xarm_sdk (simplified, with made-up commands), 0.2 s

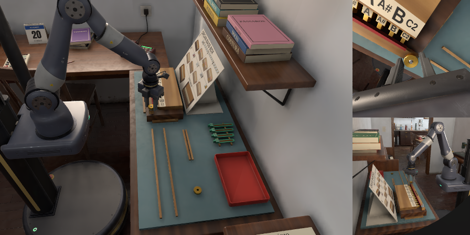R 470 78 96, -1 -1 -100, 77 -64 -1, 36. Base. Camera 444 -788 830, 12 72 -68, 99 -13 4
arm.set_servo_cartesian([470.2, 77.7, 96.0, -179.7, 0.7, 50.4])
arm.set_gripper_position(278)
base.move(0.0, 0.0, 0.0)

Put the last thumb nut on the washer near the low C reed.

arm.set_servo_cartesian([470.1, 76.0, 112.7, -179.7, 0.4, 50.8])
base.move(0.0, 0.2, 0.0)
